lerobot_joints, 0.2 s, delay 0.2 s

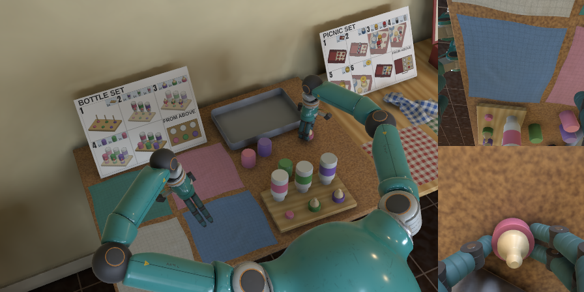R joints 110 58 -85 51 -79 84 71, 664 -332 18, -1 0 -100, -58 82 0, 33, tips 0 -25 145, 12 27 147, -12 24 146. L joints 140 93 -95 116 -55 79 49, 434 218 193, -1 -31 -95, 100 -1 0, 126, tips 0 75 145, 12 -74 147, -12 -74 147. Torso joints 375. Base. Camera -443 486 1405, 63 -26 -73, -43 -90 -6
{"right_j1.pos": 110.3, "right_j2.pos": 58.2, "right_j3.pos": -85.3, "right_j4.pos": 51.1, "right_j5.pos": -79.1, "right_j6.pos": 83.8, "right_j7.pos": 71.2, "right_grip.pos": 26, "right_thumb_x.pos": 0.0, "right_thumb_y.pos": -24.6, "right_thumb_z.pos": 145.0, "right_index_x.pos": 11.5, "right_index_y.pos": 26.6, "right_index_z.pos": 146.6, "right_middle_x.pos": -11.5, "right_middle_y.pos": 24.4, "right_middle_z.pos": 146.2, "left_j1.pos": 140.2, "left_j2.pos": 93.4, "left_j3.pos": -94.8, "left_j4.pos": 115.8, "left_j5.pos": -54.7, "left_j6.pos": 78.9, "left_j7.pos": 49.1, "left_grip.pos": 100, "left_thumb_x.pos": 0.0, "left_thumb_y.pos": 75.1, "left_thumb_z.pos": 145.4, "left_index_x.pos": 11.5, "left_index_y.pos": -74.0, "left_index_z.pos": 146.6, "left_middle_x.pos": -11.5, "left_middle_y.pos": -74.0, "left_middle_z.pos": 146.6, "t1.pos": 375.2, "forward.pos": 0.0, "left.pos": 0.0, "turn_left.pos": 0.0}

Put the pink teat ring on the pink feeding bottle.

{"right_j1.pos": 110.8, "right_j2.pos": 58.5, "right_j3.pos": -85.2, "right_j4.pos": 51.2, "right_j5.pos": -79.1, "right_j6.pos": 84.4, "right_j7.pos": 71.2, "right_grip.pos": 14, "right_thumb_x.pos": 0.0, "right_thumb_y.pos": -7.8, "right_thumb_z.pos": 139.1, "right_index_x.pos": 11.5, "right_index_y.pos": 11.5, "right_index_z.pos": 142.6, "right_middle_x.pos": -11.5, "right_middle_y.pos": 11.0, "right_middle_z.pos": 142.2, "left_j1.pos": 140.2, "left_j2.pos": 93.5, "left_j3.pos": -94.7, "left_j4.pos": 115.9, "left_j5.pos": -54.7, "left_j6.pos": 78.9, "left_j7.pos": 49.1, "left_grip.pos": 100, "left_thumb_x.pos": 0.0, "left_thumb_y.pos": 75.1, "left_thumb_z.pos": 145.4, "left_index_x.pos": 11.5, "left_index_y.pos": -74.0, "left_index_z.pos": 146.6, "left_middle_x.pos": -11.5, "left_middle_y.pos": -74.0, "left_middle_z.pos": 146.6, "t1.pos": 375.3, "forward.pos": -0.1, "left.pos": 0.0, "turn_left.pos": 0.0}
